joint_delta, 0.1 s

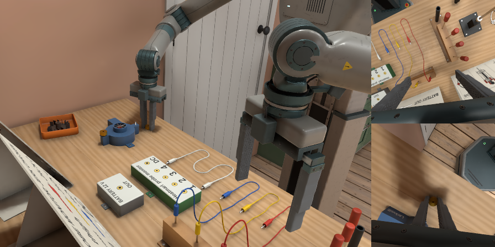R joints 43 44 -72 97 55 -77 13, 529 -276 815, 0 0 -100, -62 79 0, 23. L joints 50 57 -48 99 70 -99 33, 579 428 1036, 0 0 -100, 0 100 0, 128. Torso joints 887. Base. Camera 915 746 1396, -42 -78 -46, -89 45 5

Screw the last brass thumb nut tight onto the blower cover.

R500501500501500500499477 B500500500
